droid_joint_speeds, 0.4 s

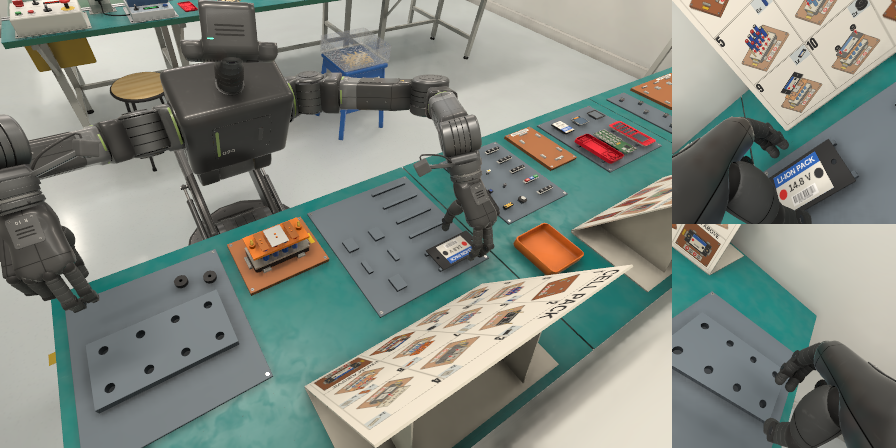R joints 143 74 -84 105 89 -91 30, 524 -381 147, 0 0 -100, 100 0 0, 38, tips 15 20 125, 24 74 125, 6 73 125, -10 40 66, -21 39 59. L joints 123 50 -85 85 75 -74 37, 688 288 44, 0 0 -100, -100 0 0, 71, tips 15 -4 125, 23 -92 126, 6 -88 125, -10 -40 65, -21 -39 58. Torso joints 73. Base. Camera 960 -217 639, -55 37 -75, 50 86 5

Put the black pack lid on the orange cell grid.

[0.00, 0.00, 0.00, 0.00, 0.00, 0.00, 0.00, 0.61, 0.000, 0.000, 0.000, 0.000, 0.000, 0.000, 0.000, 0.000, 0.000, 0.000, 0.000, 0.000, 0.000, 0.000, 0.000, -0.03, 0.01, 0.00, 0.01, -0.02, 0.03, 0.01, 0.23, 0.000, 0.019, -0.003, 0.000, -0.008, -0.003, 0.000, -0.014, 0.000, -0.002, 0.001, 0.008, 0.000, 0.000, 0.005, 0.000, 0.000, 0.000, 0.000]
